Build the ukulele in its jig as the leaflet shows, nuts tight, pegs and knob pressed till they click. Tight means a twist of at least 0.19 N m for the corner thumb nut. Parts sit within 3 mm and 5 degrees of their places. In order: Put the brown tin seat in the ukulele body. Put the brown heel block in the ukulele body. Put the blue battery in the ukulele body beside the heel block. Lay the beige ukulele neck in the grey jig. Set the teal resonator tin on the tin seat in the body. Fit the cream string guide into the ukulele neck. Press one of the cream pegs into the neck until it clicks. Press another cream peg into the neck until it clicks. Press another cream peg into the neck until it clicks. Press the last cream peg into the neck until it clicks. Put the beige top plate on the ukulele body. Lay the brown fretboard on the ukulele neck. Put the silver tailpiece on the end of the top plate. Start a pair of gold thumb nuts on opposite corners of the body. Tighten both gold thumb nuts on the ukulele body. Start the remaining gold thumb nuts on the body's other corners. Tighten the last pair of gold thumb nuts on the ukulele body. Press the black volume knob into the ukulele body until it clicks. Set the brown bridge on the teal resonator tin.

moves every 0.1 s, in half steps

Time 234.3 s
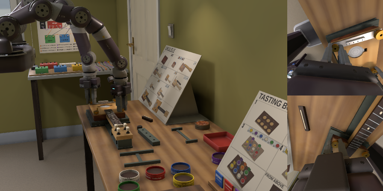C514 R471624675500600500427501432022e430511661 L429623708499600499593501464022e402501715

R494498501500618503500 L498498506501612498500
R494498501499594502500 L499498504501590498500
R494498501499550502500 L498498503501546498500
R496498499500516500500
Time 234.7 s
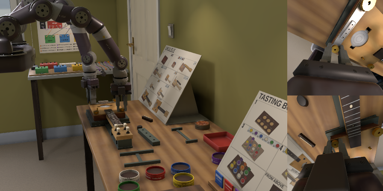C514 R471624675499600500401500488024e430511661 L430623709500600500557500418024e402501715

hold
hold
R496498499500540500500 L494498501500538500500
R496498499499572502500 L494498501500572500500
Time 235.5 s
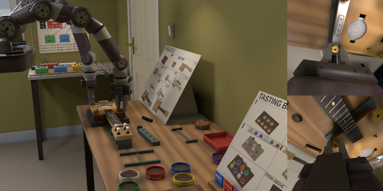C514 R471624675499600501403499524023e430511661 L430623709500600500525500403022e402501715

R496498502500538500500
R496498502500570500500
R497498500500554500500
hold
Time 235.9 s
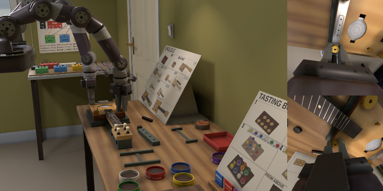C514 R471624675500600501415499553023e430511661 L430623709500600500525500403022e402501715

hold
hold
L496498502500524500500
L496498502500544500500
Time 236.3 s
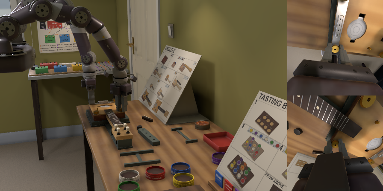C514 R471624675500600501416499555023e430511661 L430623708500600500520500402023e402501715

L496498502502536501500
hold
L498498503
hold
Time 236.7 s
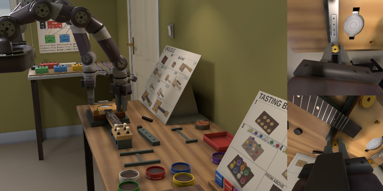C514 R471624675500600501416499555023e430511661 L430623708499600500505500400023e402501715

R497498500500502500515 L498498503500502500511
hold
hold
hold
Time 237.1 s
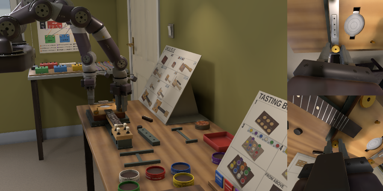C514 R471624675500600501416499555023e430511661 L430623709499600500504500400034e402501715

hold
hold
R497492500 L497494500
R496466495500496500500 L496472502498496499500e486482505
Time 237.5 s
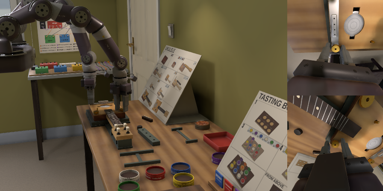C514 R471623675500600501417499555038e430511661 L429622709499600500504500400034e402501715

R493440482498488499500 L496450509498492499500
R485442442498468499500 L486438537500484500500
R479462400500448500500 L477440568500474500500
R474482377499436502500 L472456589502466501500
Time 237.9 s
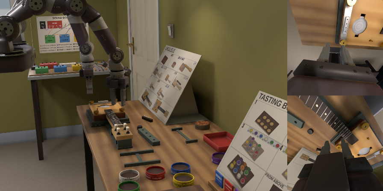C514 R468613660501600501405500530038e429499654 L427610719500600499519499402034e397490721

R476496373499434502500 L470472602502464501500
R479514390499442502500 L469486609502462501500
R480526416500456500500 L468494608502464501500
R487520453498474499500 L469498596502470501500
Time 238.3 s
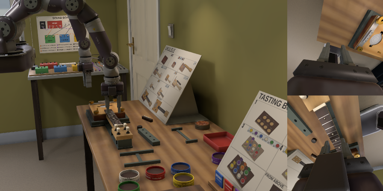C514 R464616639500600501400500492038e429497639 L421607741500600499544499410034e393485736

R493508482 L474498580502478501500
L484498548502488501500
hold
L498500503
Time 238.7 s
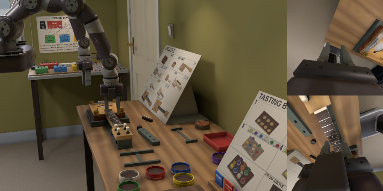C514 R464617638500600500400500490038e429498637 L419607749500600499551500414034e392484743

hold
hold
hold
B504500500
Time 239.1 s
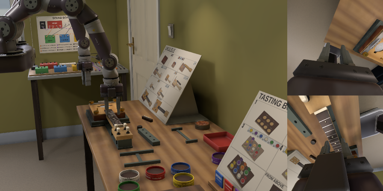C514 R464617638500600500400500490038e429498638 L419607749499600500551500414034e392485743

B514500500
B528500500
B540501500
R508502503500500503500 B547501499
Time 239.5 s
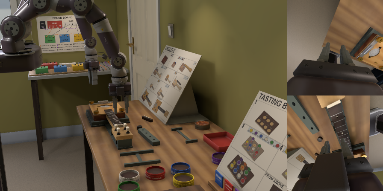C514 R476617642500600501400500490038e439498641 L431607752500600500551500414034e402485746

B548501499
R500498500 B543500500
R494496498 B531500500
B517500500
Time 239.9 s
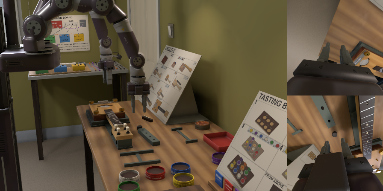C514 R493617646499600501400499491038e456498645 L448608757499600500550500414034e419484751

hold
hold
hold
hold
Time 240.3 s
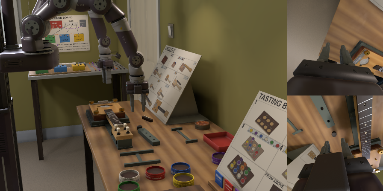C514 R492616646500600501400500491038e458498645 L446607757500600500550500414034e420484751

hold
hold
hold
hold
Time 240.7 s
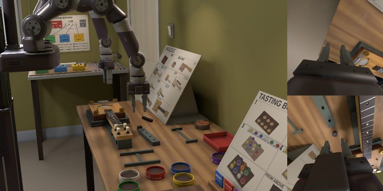C514 R493617646500600501400500491038e458498646 L447607757499600500551500414034e420485751

hold
R499502502
R503516502
R505532504
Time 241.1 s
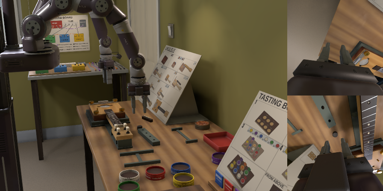C514 R493619646499600501400499491038e458500646 L447607757499600500551500414034e420485751

R502544504
R500546503
R497536500
R498520499
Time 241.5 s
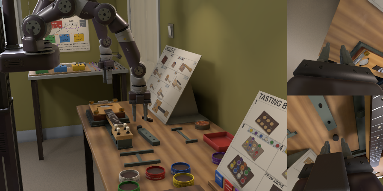C514 R493628647499600501400499491038e460508646 L447607757499600500551500414034e420485751

R498508499
hold
hold
R494518501498500499500
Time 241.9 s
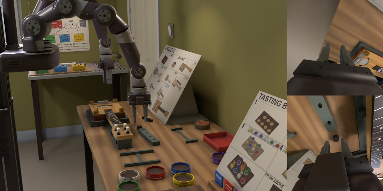C514 R494629647500600501400500491038e460510646 L447607757499600500551500414034e420485751

R493536500
R494536501498500499500
R497524500
R497516500
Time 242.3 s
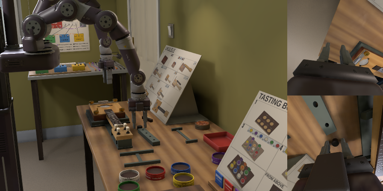C514 R493637647500600500400500491038e461516646 L447607757499600500551500414034e420485751

R497510500
hold
hold
hold
R498498499500500500462
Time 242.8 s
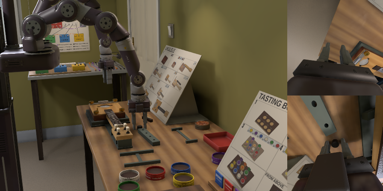C514 R493638647500600500400500491038e461517646 L447607757499600500551500414034e420485751

hold
hold
hold
R499482502
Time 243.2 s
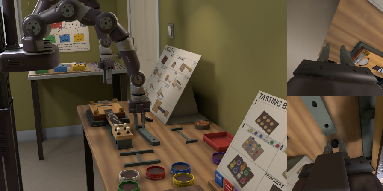C514 R493637647500600500400500491023e461517646 L447607757499600500551500414034e420485751

R497456500501500498500
R489428505503496500500
R478408513502492501500
R456412530499486502500
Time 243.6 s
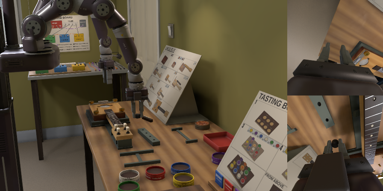C514 R490621649501600501401502487023e459503647 L447607757499600500551500414034e420485751

R427438548499480502500
R408464561500474503500
R400480568500470503500
R400490568500470503500
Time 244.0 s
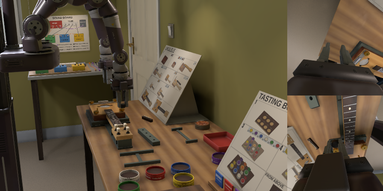C514 R471614662501600500405501467023e451491656 L447607757499600500551500414034e420485751

R397496569502470501500
R399498567502470501500
R399498567500472503500
R407502563500476503500
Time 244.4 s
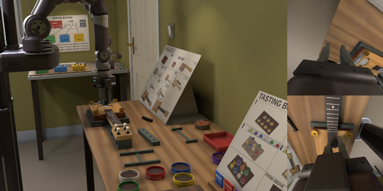C514 R450614676500600500414500449023e443487670 L447607757499600500550500414034e420485751

R423508555502480501500
R447512538502486501500
R474512518
R495510504
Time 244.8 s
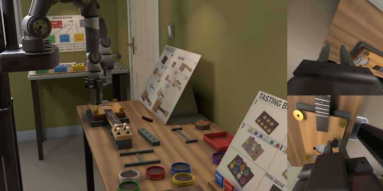C514 R441617682500600500419500442023e433490676 L447607757499600500550500414034e420485751

hold
hold
hold
R497498500
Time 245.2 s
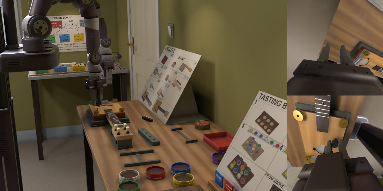C514 R441617682500600501419500442023e432491676 L447607757499600500551500414034e420485751

R497502500
R497510498
R497512498
R497510498
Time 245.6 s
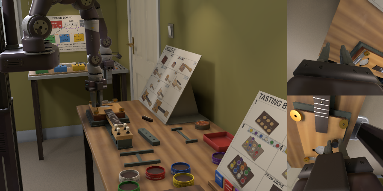C514 R441620682500600501419500442023e432493676 L447607757499600500551500414034e420485751

R498506499
R498506499
R497508500
R497510500
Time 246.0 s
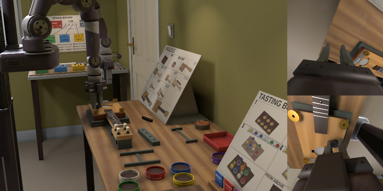C514 R441622682500600501419500442023e432494676 L447607757499600500551500414034e420485751

R498512499
R498514499
R498512499
R497512500
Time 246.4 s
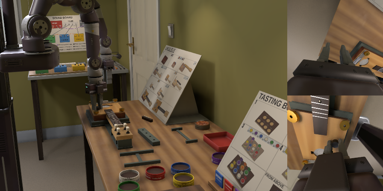C514 R441623682500600501418500442023e432496676 L447607757500600500551500414034e421485751

hold
R497512500499498502500
hold
hold
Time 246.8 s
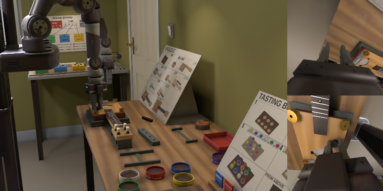C514 R441623682500600500419500442023e433496677 L447607757499600500550500414034e421485751

R497512500500500500500
hold
hold
R497506500
R497500500
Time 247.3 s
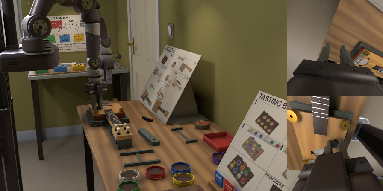C514 R441623682500600500419500442023e433496677 L447607757499600500551500414034e421485751

R497498500
R497494500
hold
hold
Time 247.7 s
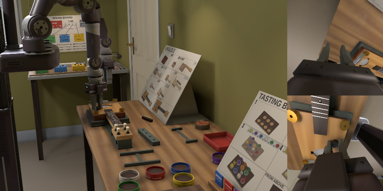C514 R441623682500600500419500442023e433496677 L447607757499600500551500414034e420485751

R497494500500500500515
hold
hold
hold
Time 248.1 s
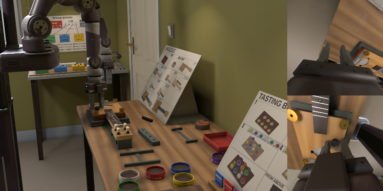C514 R441622683500600500419500442038e433496677 L447607757499600500551500414034e420485751

R500494497
R504468498
R517444497
R555446496
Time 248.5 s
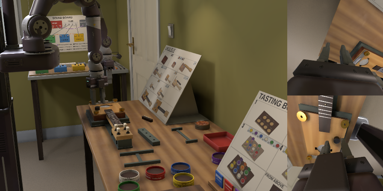C514 R444615682500600500419500442038e434489677 L447607757499600500551500414034e420485751

R598464492e565472483
R623484491
R630498489500502500500
R629506490
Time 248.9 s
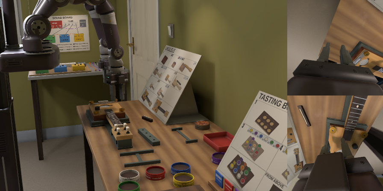C514 R470612681499600501418500442038e447488672 L447607757499600500551500414034e420485751

R629512490
R628522492500502497500
R618536492
R594556494
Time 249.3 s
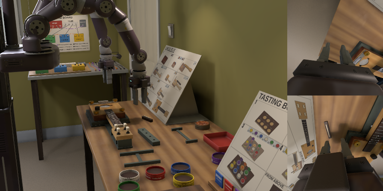C514 R496618679499600500418499443038e457501667 L447607757500600500551500414034e420485751

R560566497
R527550497
R508526499
R500508500
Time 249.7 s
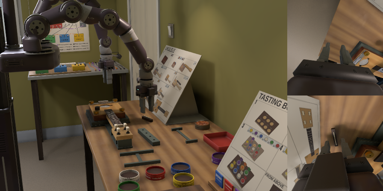C514 R501628679499600500418500443038e460514666 L447607757499600500550500414034e420484751

hold
hold
hold
hold
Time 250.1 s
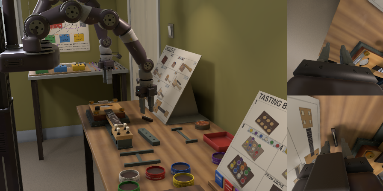C514 R501628679500600500418500443038e460515667 L447607757499600500551500414034e420485751

R500516500500502500490
R500534500
R498536499498500499500
R498524499498500499500
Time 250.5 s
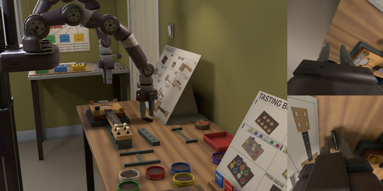C514 R502634679500600500418500443038e461520667 L447607757499600500551500414034e420485751

R497514500
R497508500
R497504500
hold
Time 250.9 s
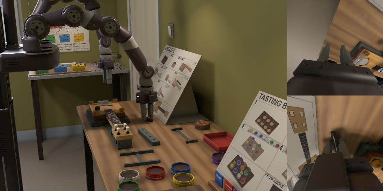C514 R501636679500600500417500444028e461523667 L447607757499600500551500414034e420485751

hold
R498498499
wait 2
R498498499500500500472
hold
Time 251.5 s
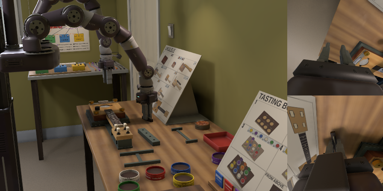C514 R502636679500600500417500444013e461523667 L447607757499600500551500414034e420485751

hold
hold
R497480500
R497448500
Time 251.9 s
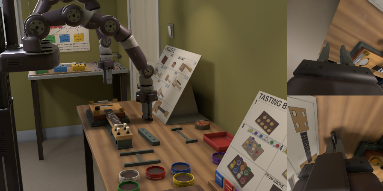C514 R502633679500600500417500444013e461521667 L447607757499600500551500414034e420485751

R485420504502492501500
R465406511502478501500
R435420524499458502500
R402454539499436502500
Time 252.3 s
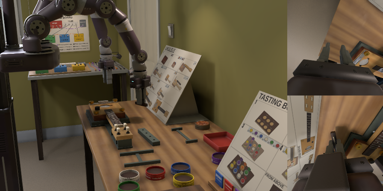C514 R492617683501600500432501427013e457502669 L447607757499600500551500414034e420485751

R381484547500422503500
R374496549500416503500
R373498548499414502500
R373498548499416502500
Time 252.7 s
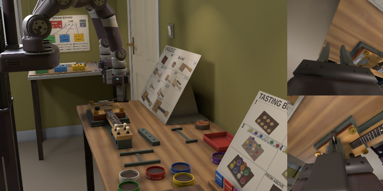C514 R466615693501600500487500401013e446493679 L447607757499600500551500414034e420485751

R380504546500424503500
R397512539500438503500
R428518527500458503500
R466518512
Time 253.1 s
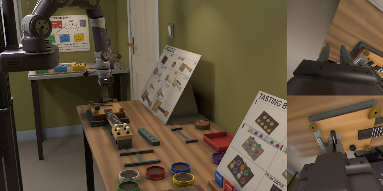C514 R448618701500600500525500403013e436492689 L447607757499600500550500414034e420485751

R492512501
R500504497500498500500
hold
hold
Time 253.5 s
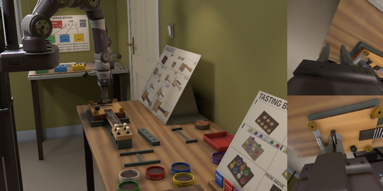C514 R448619701500600500526500404013e436493690 L447607757499600500551500414034e420485751

hold
R497506500501500498500
R497512500
R497512500
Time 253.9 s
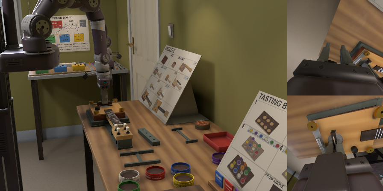C514 R448621701500600500526500404013e436495690 L447607757499600500551500414034e420485751

R497508500
R498506499
hold
R498502496
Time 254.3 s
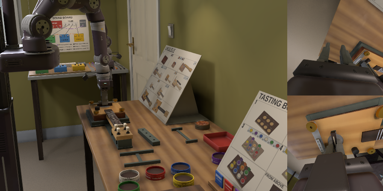C514 R448622701500600500526500404013e437496691 L447607757499600500551500414034e420485751

R499502494
R499504494
R498506496
R497512498
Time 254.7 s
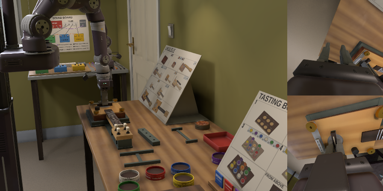C514 R448622701500600500526500404013e437496691 L447607757499600500551500414034e421485751

R498516499
hold
hold
hold
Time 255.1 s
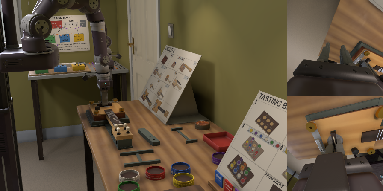C514 R448623701500600501526500404013e437497691 L447607757500600500550500414034e421485751

R497508498
R497502498
R497500498
hold
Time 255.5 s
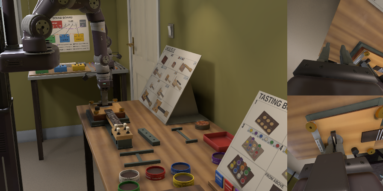C514 R448623701500600500526500404013e437496691 L447607757499600500551500414034e421485751

hold
R500502497
R500502500
R499502502
